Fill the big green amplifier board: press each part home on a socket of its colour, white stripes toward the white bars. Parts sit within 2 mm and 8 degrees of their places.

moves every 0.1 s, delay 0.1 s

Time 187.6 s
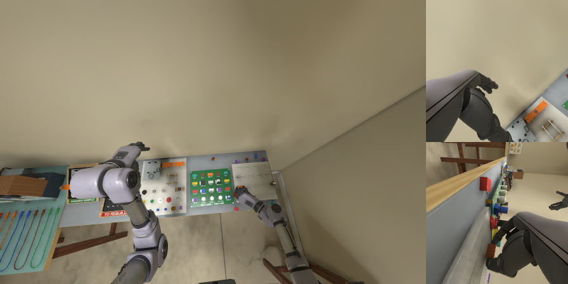C564 R538726280490552585401485497013t516526625i522564626m505544565r488542558l472539552e575648182 L423640293493600506495505400096t515512623i526395624m505394625r484394622l460398603e444653217 E494564

Rt501506499i499494499
Rt501502500i500498500
Rt500499500i500501500
R500500500501500500500
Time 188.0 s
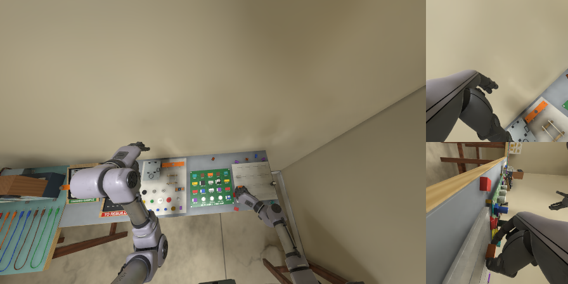C564 R538726280489552585401485497014t516525625i522565626m505544565r488542558l472539552e575648182 L423640293493600506495505400096t515512623i526395624m505394625r484394622l460398603e444653217 E494564

Rt500499500
R500500500i500501500
Rt500497500i500503500
Rt500495500i500506500m500499503r500499502l500499502
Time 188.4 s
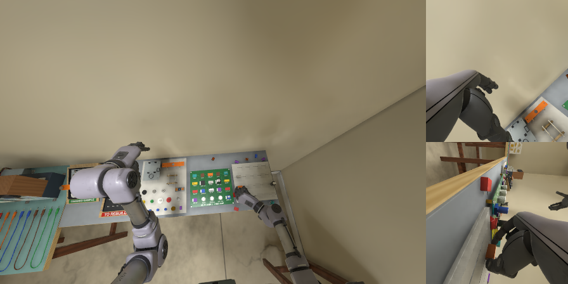C564 R538726280490551585401485497016t516524625i522566626m505544565r488542558l472539552e575648182 L423640293493600506495505400096t515512623i526395624m505394625r484394622l460398603e444653217 E494564

Rt500497500m500499506r500499505l500499504
Rm500500506r500499506l500499505
Rt500501500m500500505r500499505l500499504
Rm500500504l500500503
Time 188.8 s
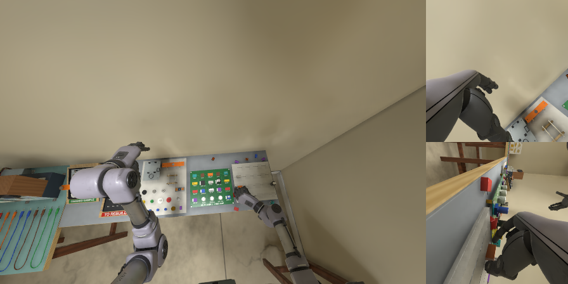C564 R538726280489551585401485497022t515520625i523571626m505543570r489540562l473538556e575648182 L423640293493600506495505400096t515512623i526395624m505394625r484394622l460398603e444653217 E494564

R500499500r500500502l500500502
R500493500499500500500
R500487501498500500500
R499486504494501501500
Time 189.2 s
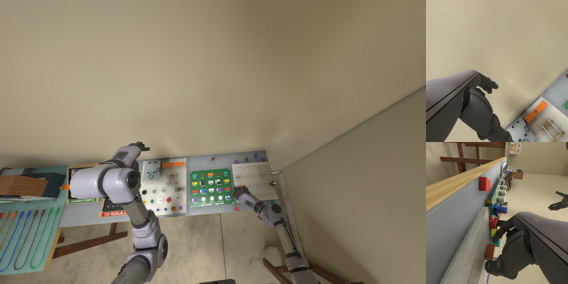C564 R538725280489552585401485497021t516521625i523572626m505543574r489540566l473538559e575647181 L423640293493600506495505400096t515512623i526395624m505394625r484394622l460398603e444653217 E494564

R499486509490503501500
R499488517487504500500
R499491524485504500500
R498493528483504501500
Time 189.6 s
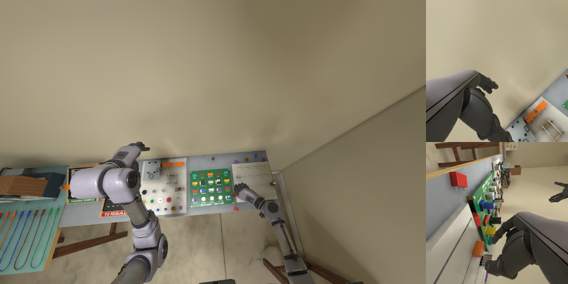C564 R537719285492565575401484503021t516521625i523572626m505543574r489540566l473538559e569649182 L423640293493600506495505400096t515512623i526395624m505394625r484394622l460398603e444653217 E494564

R499495530483505501500
R499497532483505500500
R499498532482504500500
R498498532483504500500
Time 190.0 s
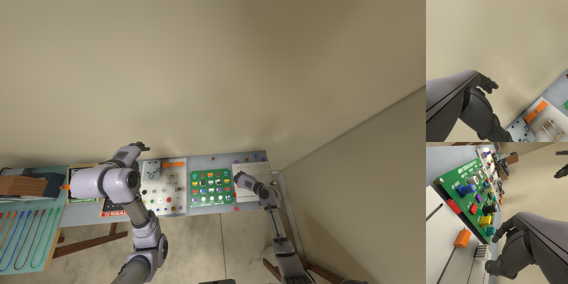C564 R537718298495582556402485514021t516521625i523572626m505543574r489540566l473538559e563653197 L423640293493600506495506400096t515512623i526395624m505394625r484394622l460398603e444653217 E494564

R499499533483504501500
R498499533482504501500
R499500533483504500500
R498502530483504500500
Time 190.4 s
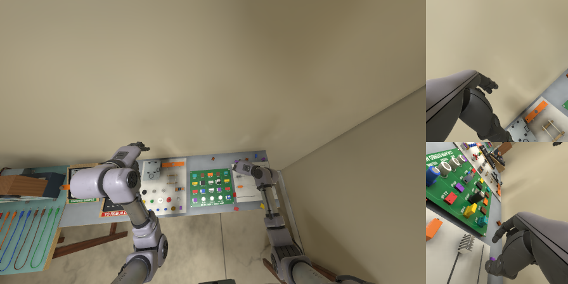C564 R536718312497594533403489523021t516521625i523572626m505543574r489540566l473538559e559654219 L424640293493600506495506400096t515512623i526395624m505394625r484394622l460398603e444653217 E494564

R499503528483504501500
R499504524484504501500
R500507519486504500500
R499509511490503500500
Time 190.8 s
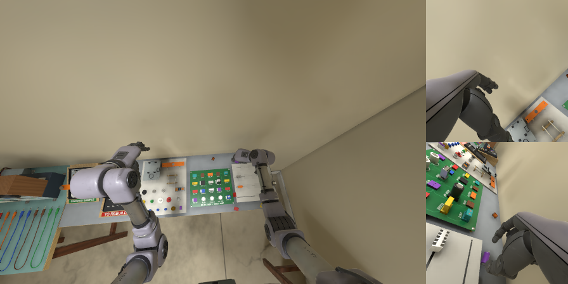C564 R536719322498599511405495530021t516521625i523572626m505543574r489540566l473538559e557651235 L423640293493600506495506400096t515512623i526395624m505394625r484394622l460398603e444653217 E494564

R500510505494501500500
R500507502
hold
hold
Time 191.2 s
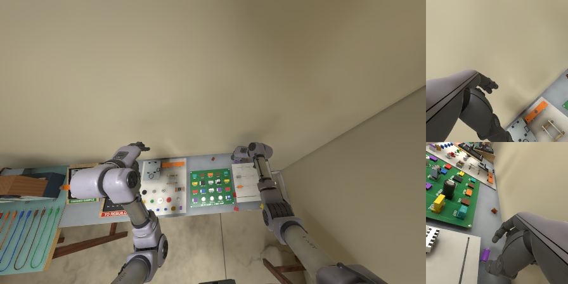C564 R535723325498600500405498532021t516521625i523572626m505543574r489540566l473538559e556647245 L423640293493600506495505400096t515512623i526395624m505394625r484394622l460398603e444653217 E494564

R500500500500501500500
hold
hold
R502503500500499500500
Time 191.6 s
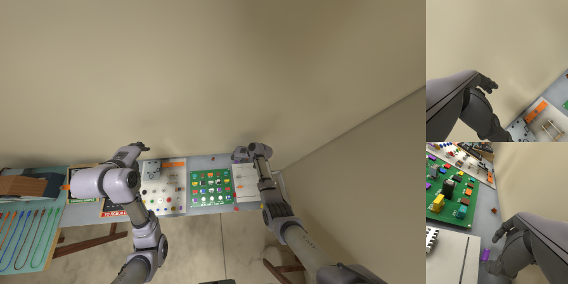C564 R535723325498600500406498533021t516521625i523572626m505543574r489540566l473538559e556647244 L423640293493600506495505400096t515512623i526395624m505394625r484394622l460398603e444653217 E494564

R503506501500498500500
R502509501500498500500
R500511500
R500511499
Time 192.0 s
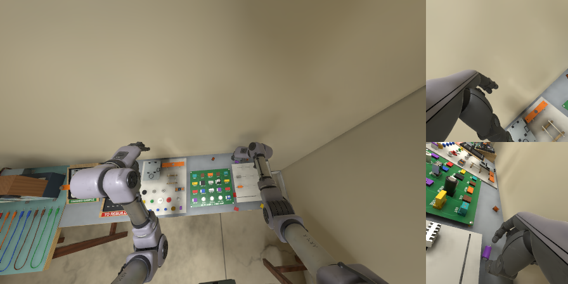C564 R536726325498600500405498531021t516521625i523572626m505543574r489540566l473538559e556646247 L423640293493600506495505400096t515512623i526395624m505394625r484394622l460398603e444653217 E494564

R500508500
R499504501
R498502499
R498500499
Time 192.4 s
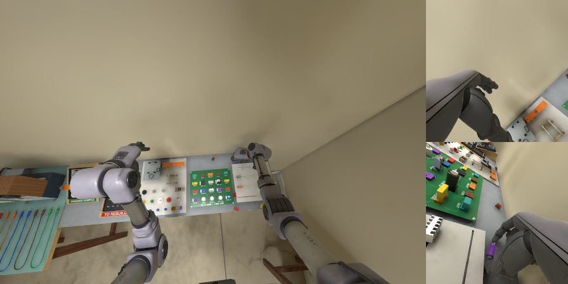C564 R536729325498600500405498531021t516521625i523572626m505543574r489540566l473538559e556645249 L423640293493600506495505400096t515512623i526395624m505394625r484394622l460398603e444653217 E494564

hold
hold
hold
R501500501
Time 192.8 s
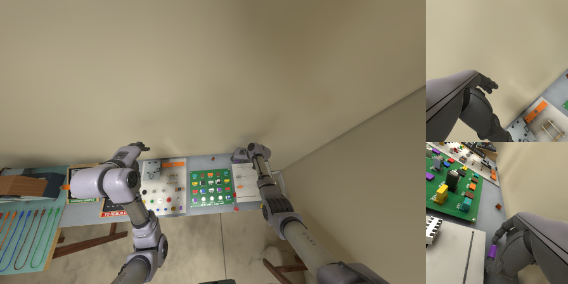C564 R536729325498600500405498531021t516521625i523572626m505543574r489540566l473538559e556646249 L423640293493600506495505400096t515512623i526395624m505394625r484394622l460398603e444653217 E494564

R501500503
hold
hold
hold
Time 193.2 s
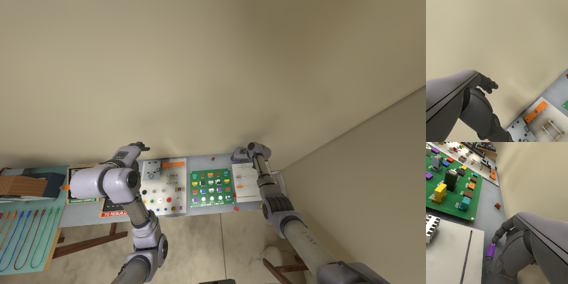C564 R536729325498600500405498531021t516521625i523572626m505543574r489540566l473538559e556645250 L423640293493600506495505400096t515512623i526395624m505394625r484394622l460398603e444653217 E494564

Rt500505500i500495500
Rt499506500i499494500
Rt499506500i499493500
Rt500506500i500493500
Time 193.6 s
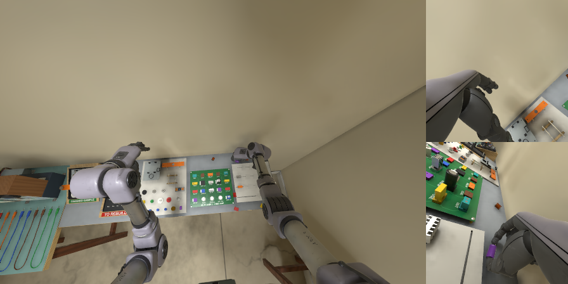C564 R536729325498600500405498531015t515526625i522567626m505543574r489540566l473538559e556645250 L423640293493600506495505400096t515512623i526395624m505394625r484394622l460398603e444653217 E494564

Rt500501499i499493499
Ri499492499
Rt501506499i500495499
Rt501512498i499493498m500500499r500500499l500500499
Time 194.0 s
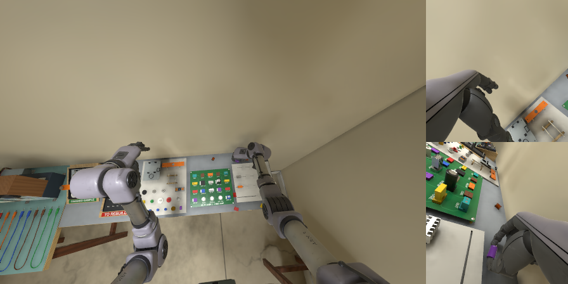C564 R536729325498600500405498531013t514525625i522562626m505543574r489540566l473538559e556645250 L423640293493600506495505400096t515512623i526395624m505394625r484394622l460398603e444653217 E494564

Rt502516496i499489496m500500497r500500497l500500497
Rt502516496i499487495
R500497500m500500497r500500497l500500498
R500490500t502510498i499490497m500500497r500500497l500500498
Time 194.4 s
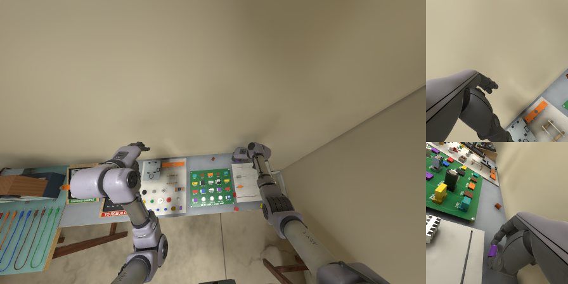C564 R536729325498600500405498531010t513528624i522563626m505543571r489540563l473538557e556645249 L423640293493600506495505400096t515512623i526395624m505394625r484394622l460398603e444653217 E494564

R501484498500503500500t503507499i500493498m500500497l500500498
R503483496500508500500m500500497r500500497l500500498
R506486492500512500500m500501498r500501498l500501498
R509490488500516500500t502509498i499491498
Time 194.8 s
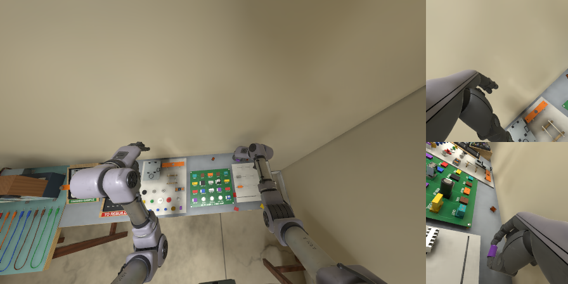C564 R537722324498600501409498541011t515528625i522563626m505544567r489541559l473538554e557649240 L423640293493600506495505400096t515512623i526395624m505394625r484394622l460398603e444653217 E494564

R511493484500518500500t501510497i499490497m500501498r500501499
R513496481501518500500t502512497i499489496r500501498l500501499
R515497480501519499500t502512497i499488496m500500498l500501498
R515498479500518499500t503513497i499487496m500500498r500501498
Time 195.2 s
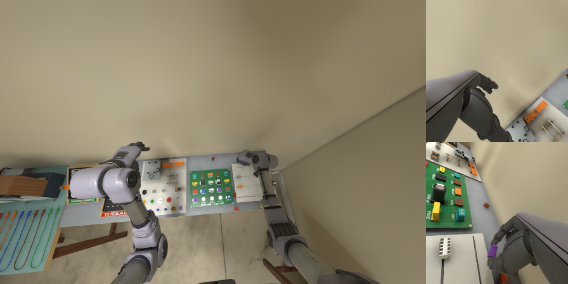C564 R542719317499600502421498562011t514528624i522563626m505545565r488542558l472539553e559653227 L423640293493600506495505400096t515512623i526395624m505394625r484394622l460398603e443653217 E494564

R515499479500518500500t503514497i499486496l500501499
R516500479501518500500
R517500478501519500500t503512497i499488496m500500499
R516500478500519500500t503513497i499487496
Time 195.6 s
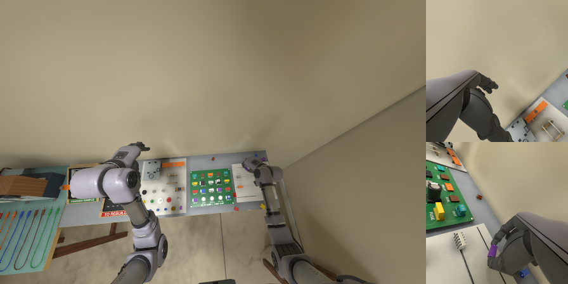C564 R549719308499600503442498581011t514528625i522563626m505545563r488543556l472540551e561654211 L423640293493600506495505400096t515512623i526395624m505394625r484394622l460398603e443653217 E494564

R516501479500518499500i499486495
R515501480501518499500
R514502480501518500500
R513503481500518500500
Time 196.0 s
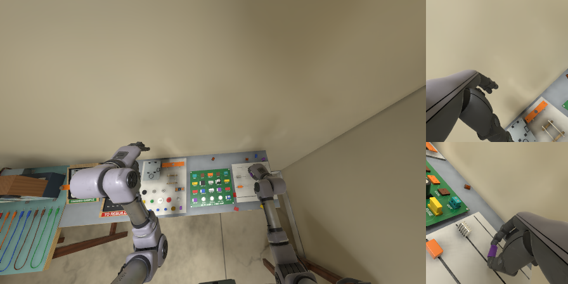C564 R557719297500600503470497595011t514528625i522563626m505545563r488543556l472540551e561653195 L423640293493600506495505400096t515512623i526395624m505394625r484394622l460398603e443653217 E494564

R511503485500518499500
R508505489500516499500
R505508492500512500500
R502510497500507500500t503512497i499489496l500500499
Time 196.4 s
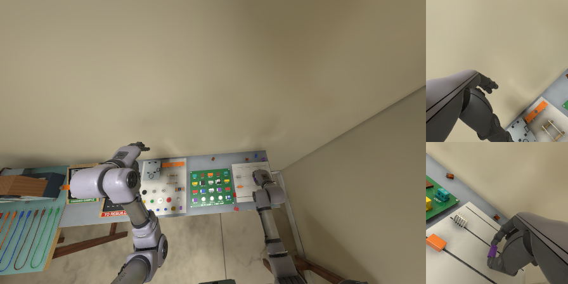C564 R561721292501600503494497600011t514528625i522563626m505545563r488543556l472540551e559652189 L423640293493600506495505400096t515512623i526395624m505394625r484394622l460398603e444653217 E494564

R501509499t503509498i499492498
R500504500500501499500t503507498i500493498m500500502r500500501l500499501
Rt502508498m500500503r500499502l500499502
Rl500499502
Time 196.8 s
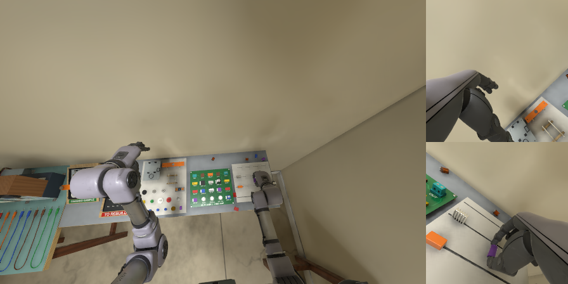C564 R561724292502600503497497600011t515528625i522563626m505545564r488542557l472540551e558652189 L423640293493600506495505400096t515512623i526395624m505394625r484394622l460398603e444653217 E494564

Rm500500502r500499502l500500502
hold
R500501500
R500503500
R500504500
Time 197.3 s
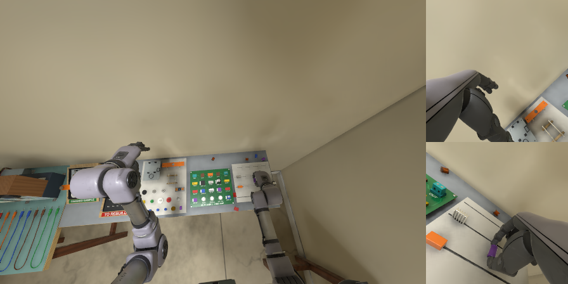C564 R561724292502600503497497600011t515528625i522563626m505545566r488541559l472540554e557652189 L423640293493600506495505400096t515512623i526395624m505394625r484394622l460398603e444653217 E494564

R500505500
R500505500
R500503500
hold
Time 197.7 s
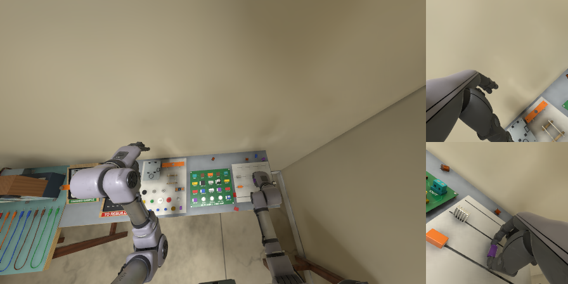C564 R561726292502600503497497600011t515528625i522563626m505545566r488541559l472540554e557652190 L423640293493600506495505400096t515512623i526395624m505394625r484394622l460398603e444653217 E494564

hold
Rt501504499i500496499
Rt500499500i500499500
Ri500501500
hold
Rt500499500i500501500
